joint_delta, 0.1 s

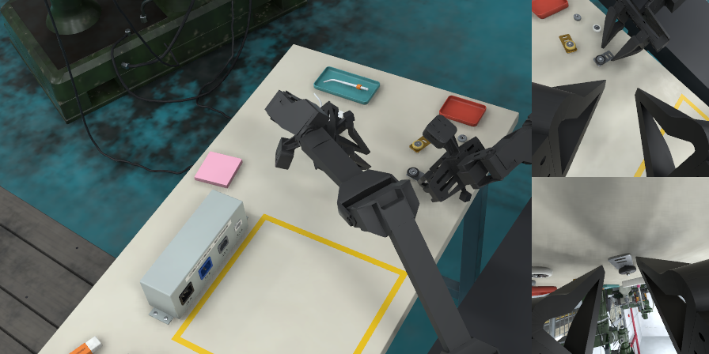R joints 75 62 37 -48 79 90, 364 76 17, 73 -11 -68, 12 99 -2, 39. L joints 24 45 49 37 109 64, 448 171 111, -58 -37 -73, -56 82 3, 37. Camera -187 1077 1352, 46 -47 -75, -80 -59 -13

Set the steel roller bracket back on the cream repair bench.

R500456524502512490499
